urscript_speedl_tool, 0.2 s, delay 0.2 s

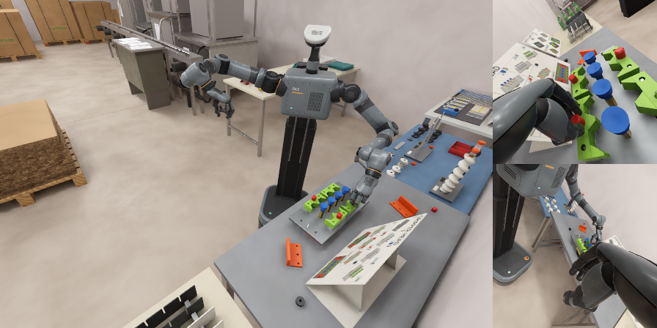R -99 487 1024, 0 100 -1, 99 0 -17, 30, tips 17 24 124, 26 70 125, 6 70 124, -13 41 66. L 519 772 740, -4 100 0, 59 2 81, 13, tips 16 -30 123, 25 -59 125, 6 -60 124, -14 -42 57. Base. Camera 898, 1 61 79, 100 -2 0

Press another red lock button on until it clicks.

speedl(in_tool([0.000, 0.000, 0.000, 0.00, 0.00, 0.00]), a=5) # right
rq_move(176) # right
set_thumb([0.000, 0.000, 0.000]) # right
set_index([0.000, 0.000, 0.000]) # right
set_middle([0.000, 0.000, 0.000]) # right
set_ring([0.000, 0.000, 0.000]) # right
speedl(in_tool([0.000, 0.000, 0.000, 0.00, 0.00, 0.00]), a=5) # left
rq_move(255) # left
set_thumb([-0.016, 0.109, 0.034]) # left
set_index([0.005, -0.071, 0.024]) # left
set_middle([0.000, -0.040, 0.014]) # left
set_ring([0.000, 0.000, 0.000]) # left
set_base([0.000, 0.000, 0.00])
